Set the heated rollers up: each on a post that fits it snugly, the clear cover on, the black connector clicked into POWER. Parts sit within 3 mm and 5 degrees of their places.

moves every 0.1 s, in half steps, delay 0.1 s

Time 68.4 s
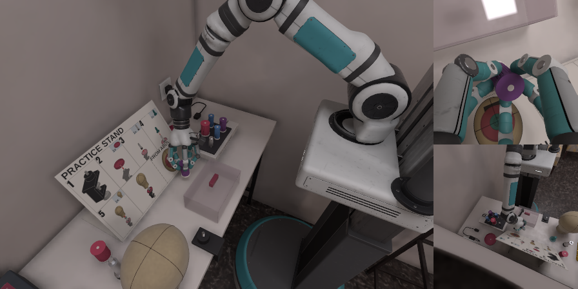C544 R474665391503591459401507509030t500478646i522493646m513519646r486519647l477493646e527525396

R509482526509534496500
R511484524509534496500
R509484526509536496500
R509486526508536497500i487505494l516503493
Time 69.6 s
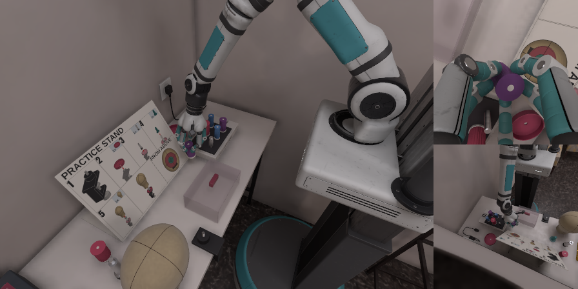C544 R477657407485597479438507578030t500478646i522494646m513519646r486519647l477492647e539511396

R508488524504536502500
R510490523504538502500t500511494i487504494r511487491l515505492
R508488524504538502500
R508488524504536502500
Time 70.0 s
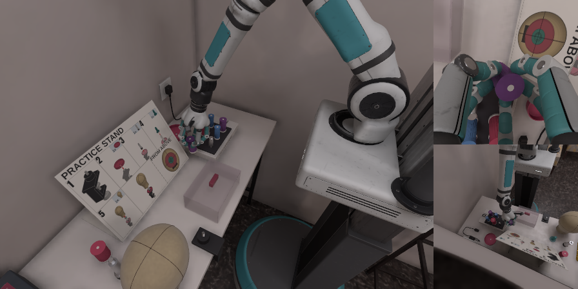C544 R479655413479597489466504594029t500478646i522494646m513519646r486519647l477492647e542508396

R509488526502536503500
R511488524504536505500
R509488526504536505500
R509490526504536505500
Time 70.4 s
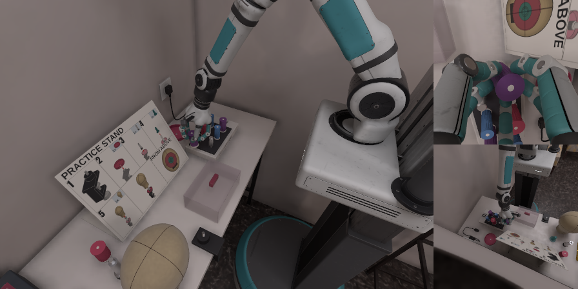C544 R480653418475597497493501600029t500479646i522493646m514519646r486519647l477493647e544505396

R511490527502538506500
R509488528502538506500
R510488530502536506500
R511490532500536507500
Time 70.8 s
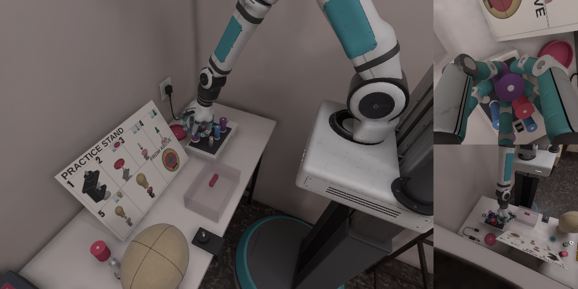C544 R481651423472596506518500598029t500479646i522493646m514519646r486519647l477493647e547504396

R513490533500536507500
R511492532502532506500l516503492
R510494530502526506500
R511502527501518504500
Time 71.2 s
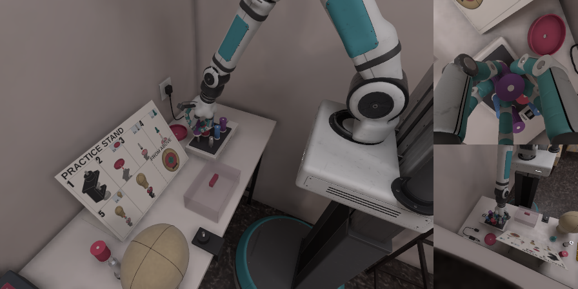C544 R483649430470594514543500590029t500479646i522493646m514519646r486519647l477493647e549502396

R510510523500512503500
R505508514
R504502505500502500500
hold
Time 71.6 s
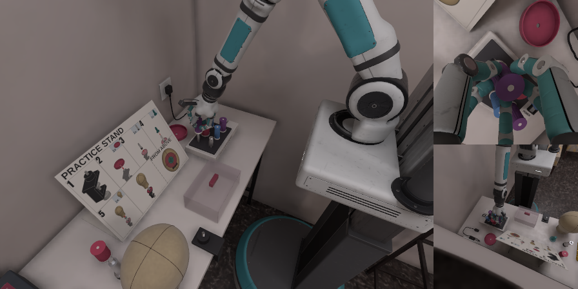C544 R485650436470594518554501584029t500478646i522493646m514519646r486519647l477492647e548504398

hold
hold
R504500502501500502500
R502504503502500503500
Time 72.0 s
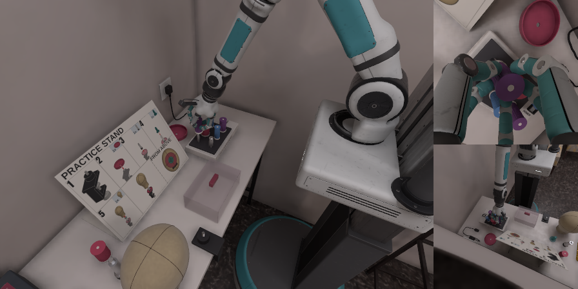C544 R485650436470594518554501584029t500478646i522493646m514519646r486519647l477492647e548504398

R505506504502500503500i488504495r510486492
R505504504502500503500
R504506502
R503508500
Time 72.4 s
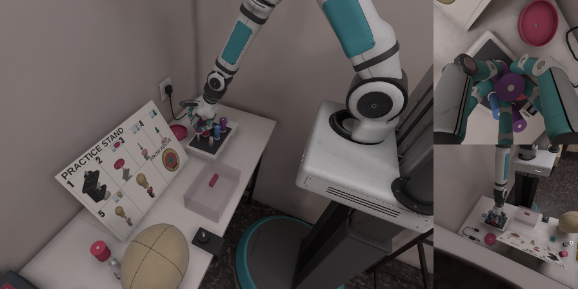C544 R485652437468593520554501584029t500478646i522493647m514519646r486519647l477492647e548504399

R501508502
R501508502
R503508500500500500500
R503510500
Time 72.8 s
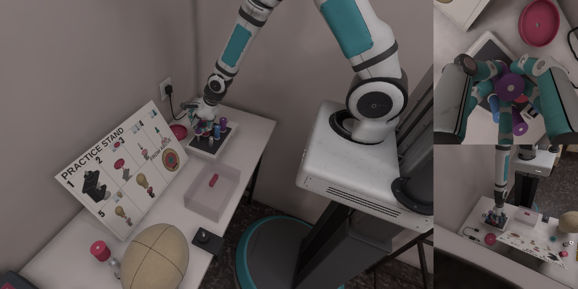C544 R485654437467592520554501584029t500478646i522493647m514519646r486519647l477492647e546506400

R503510500
R503510500
R503508500
R503508500
